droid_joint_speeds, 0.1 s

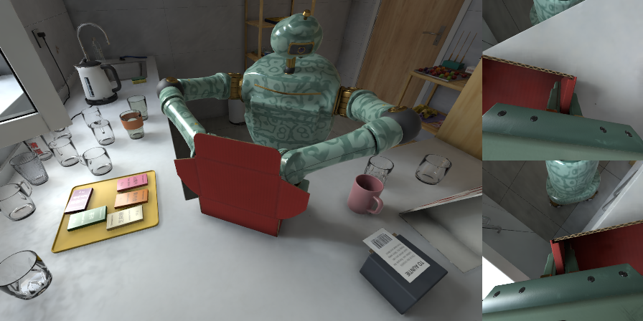R joints 124 25 -110 87 -93 108 -161, 524 -126 826, -37 -1 -93, -3 100 0, 9. L joints 125 22 -113 87 -88 103 -154, 523 109 823, -35 -1 -94, -3 100 1, 9. Torso joints 141. Base. Camera 1037 171 1369, -73 -31 -61, -38 92 -1

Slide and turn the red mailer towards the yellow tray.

[0.09, 0.08, 0.02, 0.13, -0.03, -0.01, 0.07, 0.66, 0.13, -0.01, -0.01, 0.05, -0.04, 0.05, 0.05, 0.66, 0.000, 0.000, 0.000, 0.00]
